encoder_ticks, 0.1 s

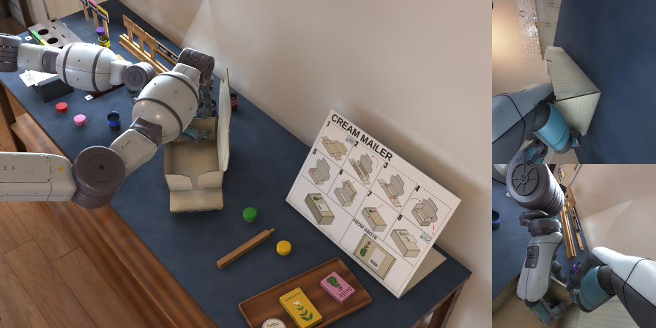R joints 89 6 -67 59 68 -65 -30, 862 146 106, 9 -16 -98, 30 95 -13, 0, tips 20 52 150, 32 63 153, 5 62 153. L joints 63 41 -53 86 84 -31 -105, 857 148 38, 83 -10 -55, 18 98 8, 26, tips 22 -38 152, 30 -88 154, 6 -80 154. Torso joints 489. Base. Camera 502 -1241 1324, 24 66 -71, 94 -34 0
3060,2122,1290,2721,2817,1304,1706,0,20,52,150,32,63,153,5,62,153,2767,2513,1442,3026,3004,1691,852,26,22,-38,152,30,-88,154,6,-80,154,489,0,0,2048

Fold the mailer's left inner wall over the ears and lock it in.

3054,2118,1290,2709,2813,1313,1705,0,22,67,145,31,53,149,6,58,151,2760,2510,1446,3024,3005,1706,844,25,21,-37,153,30,-86,154,5,-81,154,489,0,0,2048
